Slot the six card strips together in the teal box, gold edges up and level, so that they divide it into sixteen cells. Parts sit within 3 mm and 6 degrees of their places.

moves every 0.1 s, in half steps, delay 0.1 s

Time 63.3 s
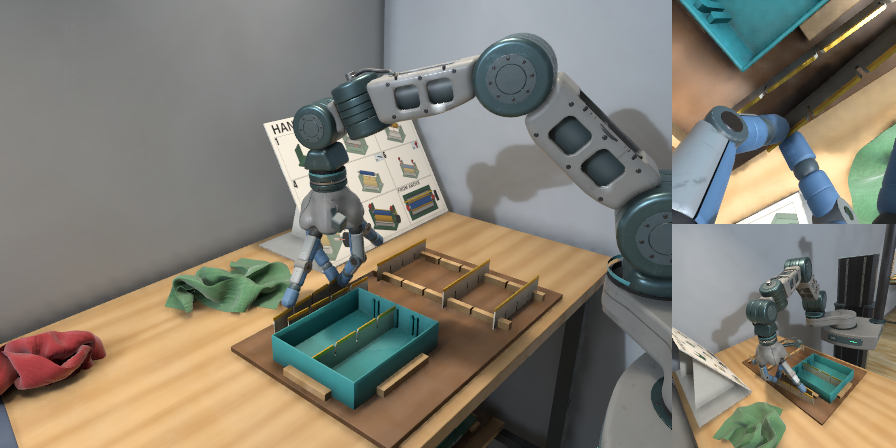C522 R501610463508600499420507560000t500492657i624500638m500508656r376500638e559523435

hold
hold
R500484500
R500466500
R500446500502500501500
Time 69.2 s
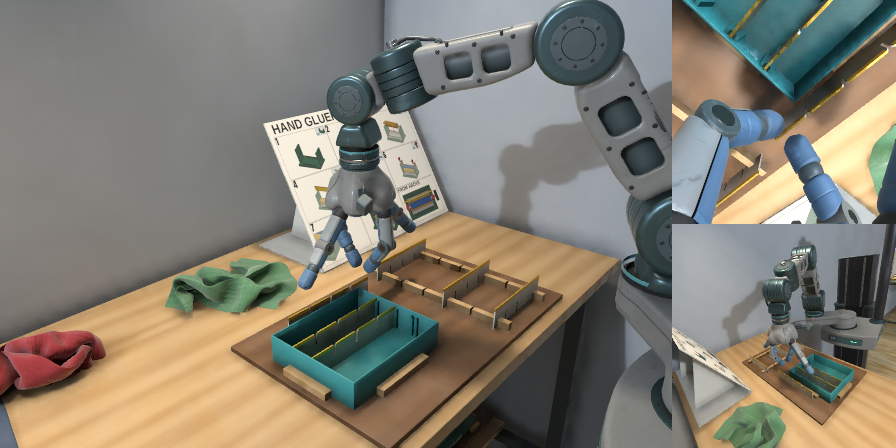C522 R511598456503600502428501569008t500487657i624500638m500514657r376500638e573513429

R497514513502500501500
hold
hold
hold
hold
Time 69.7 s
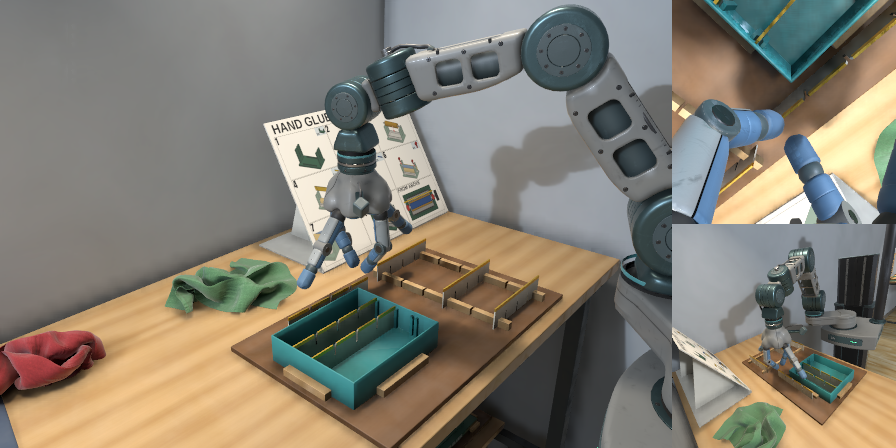C522 R510601460503600502428500569008t500487657i624500638m500514657r376500638e572515431

R501510498
R501520498
R501530498
R501534498
R501530498
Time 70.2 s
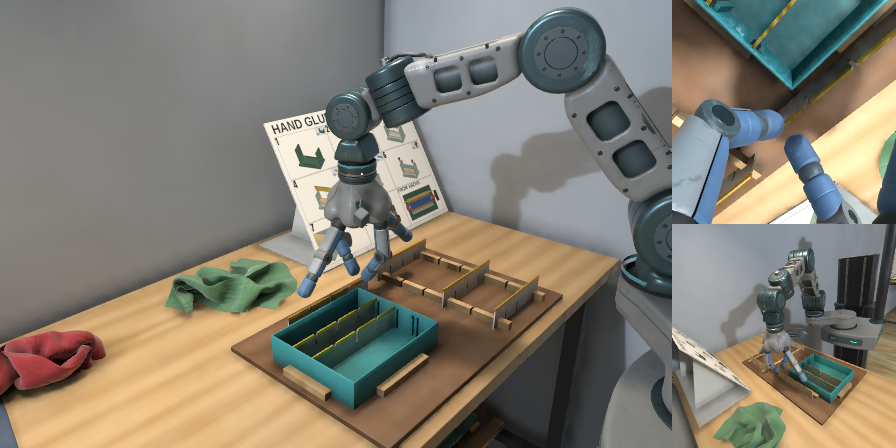C522 R511606460503600503428500570008t500487657i624500638m500514657r376500638e571516431

R500522500
hold
hold
R500500500
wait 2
Rt500507498m500491497
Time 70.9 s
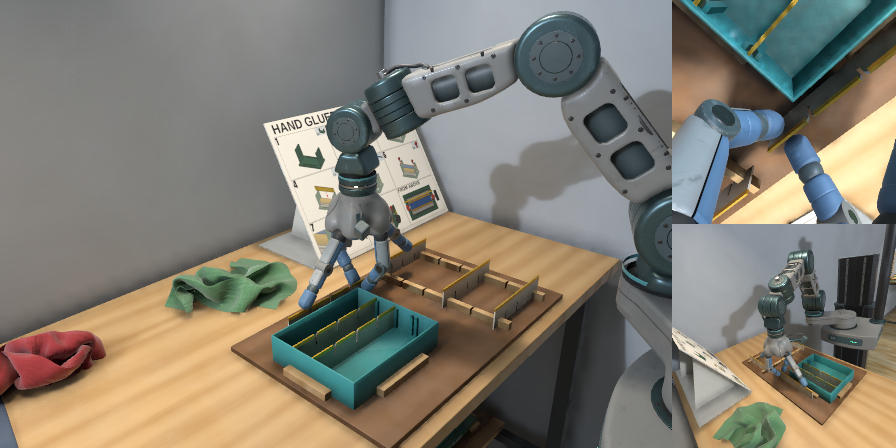C522 R511610460503600503428500570008t500487657i624500638m500514657r376500638e570517432

hold
Rt500506499
Rt500504500m500494498
Rt500506499m500491496
Rt500508497m500488494
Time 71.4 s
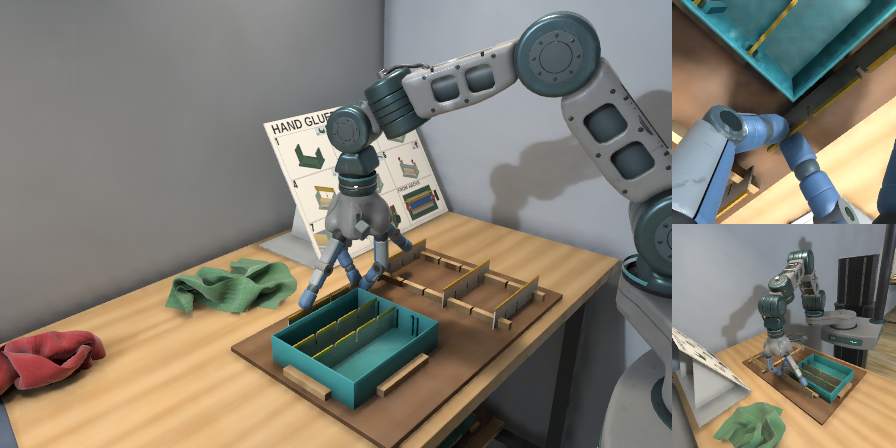C522 R511610460503600503428500570000t500492657i624500638m500509657r376500638e570517432

Rt500509496m500486492
Rt500510494m500485491
Rt500511492
hold
hold
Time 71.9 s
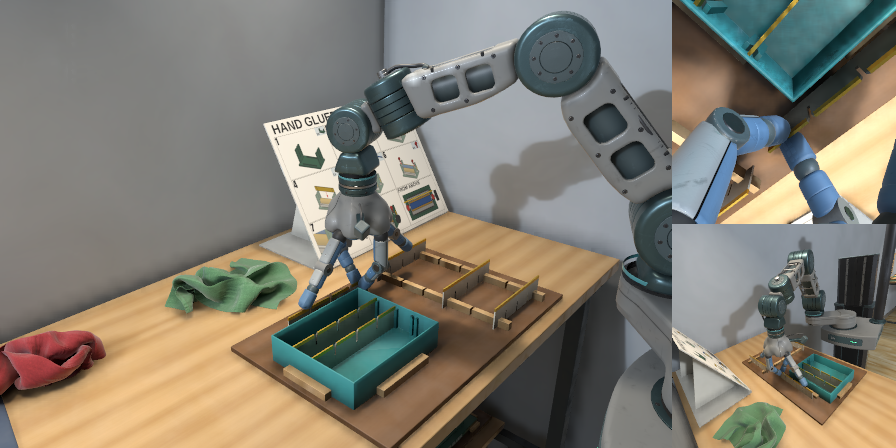C522 R511610460503600503428500570000t500493656i624500638m500509657r376500638e570517432

hold
hold
R500480500502500501500e512502497
R501456498e518494493
R502436497
R504432491
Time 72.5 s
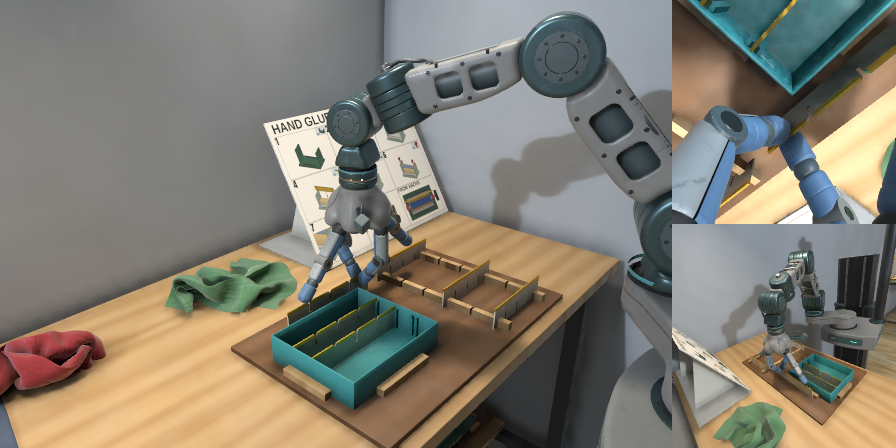C522 R511605459502600503428499570000t500493656i624500638m500508657r376500638e572516431

R517448468500500500500
R532468439
R542486416502498501500
R546496407
R549502406
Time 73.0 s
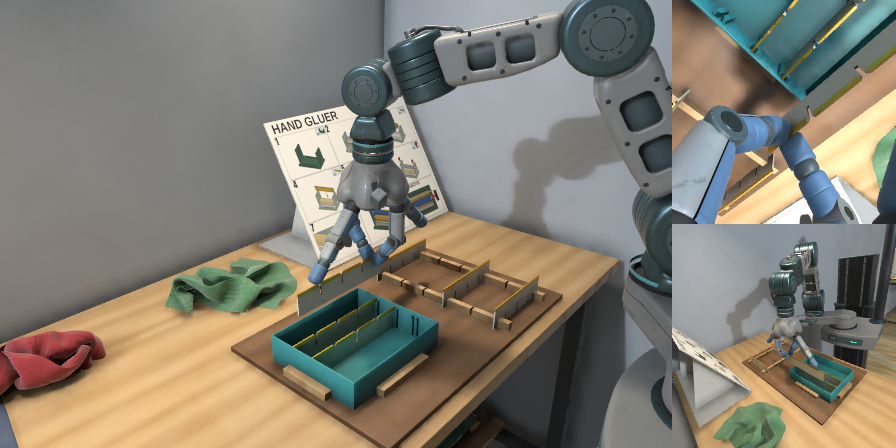C522 R516594448501600504428498569000t500493656i624500638m500508656r376500638e582509424

R544506413
R534512433499498502500
R521516456
R510512480
hold
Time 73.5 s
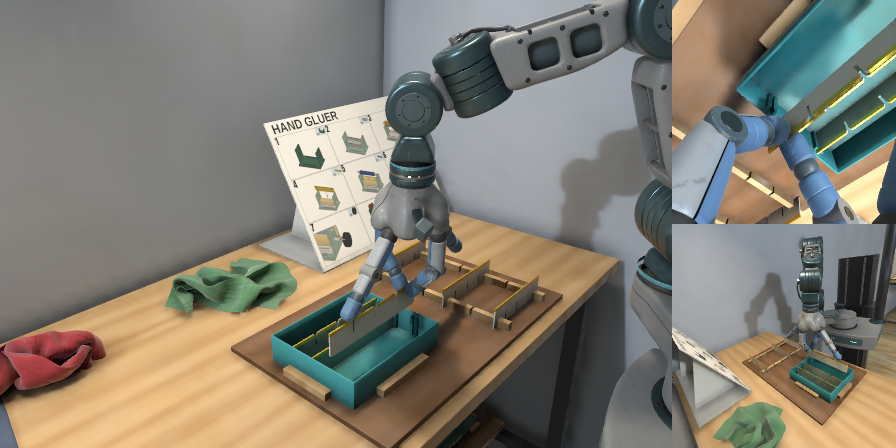C522 R526596428500600505427496568000t500493656i624500638m500508656r376500638e593505418

hold
hold
R502504501500500497500
R503508502501500496500
R499510502504500495500
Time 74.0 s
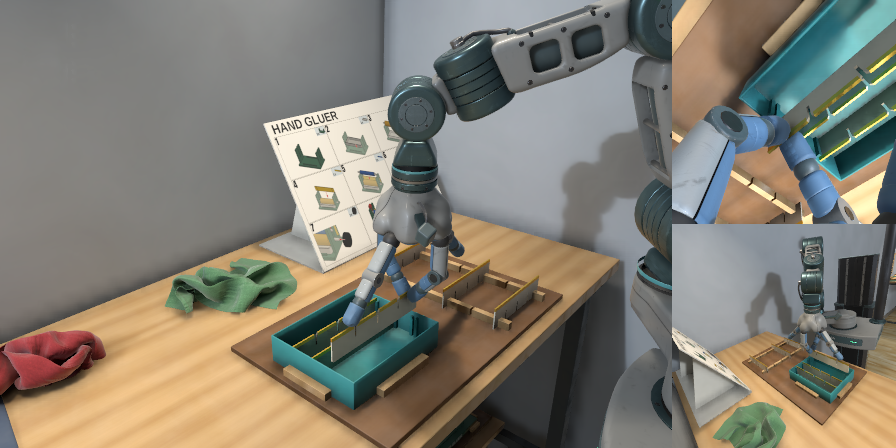C522 R527597428501600504427498568000t500493656i624500638m500508656r376500638e593505418

R498508499505500494500
R496506495505500494500
R496508495505500496500
R497512498
R498516499
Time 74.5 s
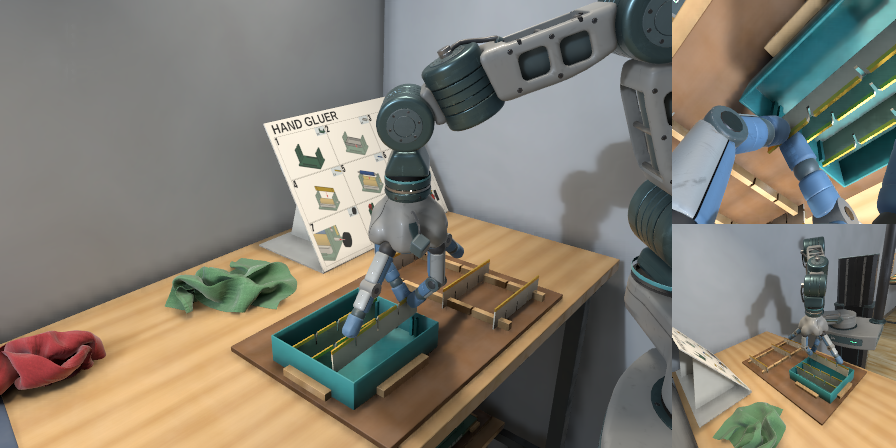C522 R527599427506600508427499568000t500493656i624500638m500508656r376500638e589506417

R500520500499500502500
R502522501498500503500
R503522502495500504500
R503522502495500504500
R502522501496500505500
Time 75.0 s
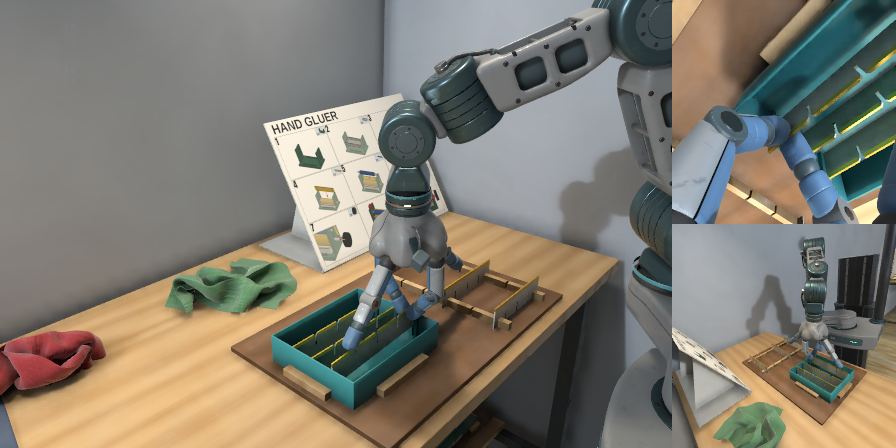C522 R527604427504600507427498568000t500493656i624500638m500508657r376500638e588506417

R502520501498500503500
R502516501
R502510501499500502500
R500504500
hold
